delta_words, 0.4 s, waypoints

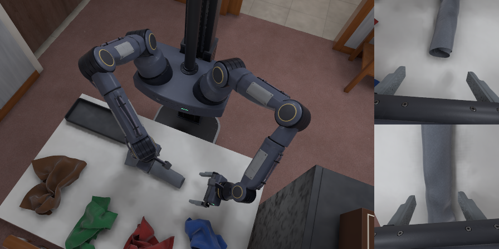R -96 1062 381, 6 99 11, -43 12 -90, 75. L 93 1084 284, -66 71 26, 36 0 93, 110. Base. Camera 1940, 4 88 47, 100 -5 0

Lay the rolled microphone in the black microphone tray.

R right 4 away 7 tipnear 13 cw 1 tipleft 6 open 6 L right 0 B500500500
